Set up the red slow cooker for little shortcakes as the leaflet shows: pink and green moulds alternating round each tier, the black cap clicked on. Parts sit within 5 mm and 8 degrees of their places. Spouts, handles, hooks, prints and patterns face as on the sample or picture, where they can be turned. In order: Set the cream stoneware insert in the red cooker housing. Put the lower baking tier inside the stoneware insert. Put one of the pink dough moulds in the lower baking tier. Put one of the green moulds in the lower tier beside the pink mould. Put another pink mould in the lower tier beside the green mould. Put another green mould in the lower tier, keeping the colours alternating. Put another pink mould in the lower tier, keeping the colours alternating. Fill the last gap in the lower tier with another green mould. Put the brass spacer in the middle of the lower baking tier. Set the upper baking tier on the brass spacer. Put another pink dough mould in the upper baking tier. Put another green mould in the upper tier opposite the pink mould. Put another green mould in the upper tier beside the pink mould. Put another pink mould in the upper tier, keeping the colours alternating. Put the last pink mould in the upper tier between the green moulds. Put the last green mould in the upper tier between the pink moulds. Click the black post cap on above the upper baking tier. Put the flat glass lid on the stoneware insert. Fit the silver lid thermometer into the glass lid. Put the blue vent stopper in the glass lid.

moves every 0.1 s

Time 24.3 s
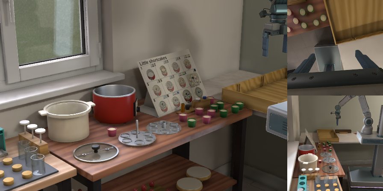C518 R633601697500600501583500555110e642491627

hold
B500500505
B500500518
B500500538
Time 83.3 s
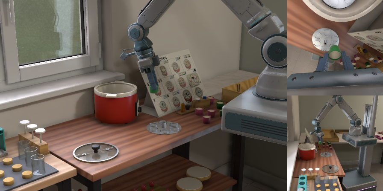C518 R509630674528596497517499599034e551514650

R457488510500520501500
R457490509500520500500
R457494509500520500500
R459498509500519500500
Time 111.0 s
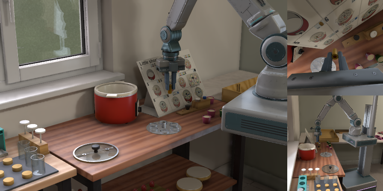C518 R523637698500600502596499529016e559510655

R446472490500499500500
R445476489
R444480488500499500500
R443483488
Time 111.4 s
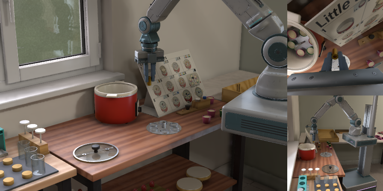C518 R504628694500600502595499530016e552512649

R441490489500499500500
R442497489
R447505489500498501500
R455508490
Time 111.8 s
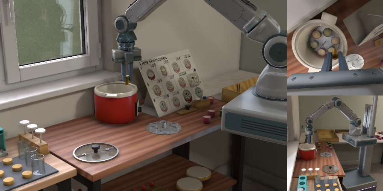C518 R478627690501600502595499532016e542522646

R466508493
R476506496
R486504498
R494502499
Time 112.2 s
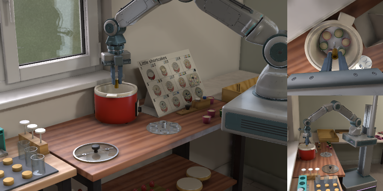C518 R469629688500600502595500532016e536530646

hold
R500500500
R500500500
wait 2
R501505500
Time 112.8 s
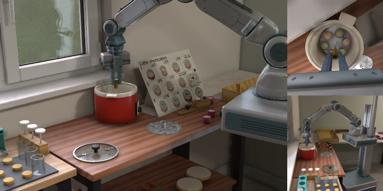C518 R469629688500600502595500532016e536530646

R501510499
R501514499
R500513499
R500513500
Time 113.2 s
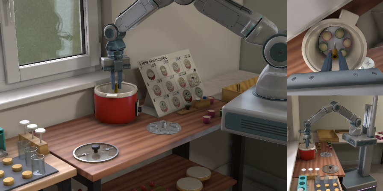C518 R469634688500600502595500532016e535532647

R500514500
R501522500
R500530500
R500534501
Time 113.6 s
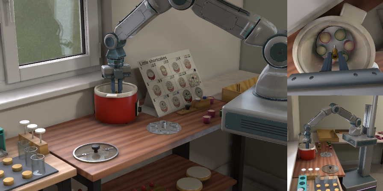C518 R469644688500600502595500532016e533537648

R500532502
R500524502
R500516501500500500510
R500507500500500500509
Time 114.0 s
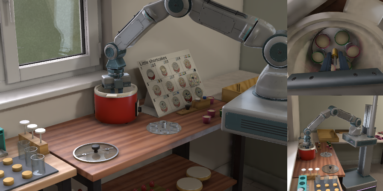C518 R469653688500600502595499532026e530543650

hold
hold
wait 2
R500492500
R500483500
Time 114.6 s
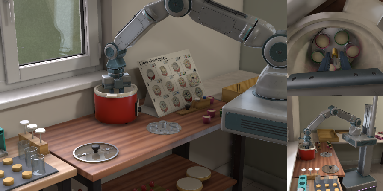C518 R469651688500600502595500532025e530543650

R500469500
R501459500
R507456496500496500500
R517461490499491500508
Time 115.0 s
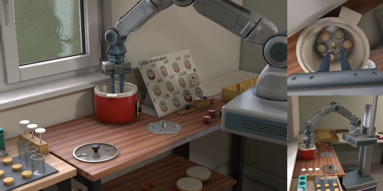C518 R471636687500600502594500535025e534534648

R531470481499485500500
R542479475500481500500
R549493471500479500500
R551506471499479499500
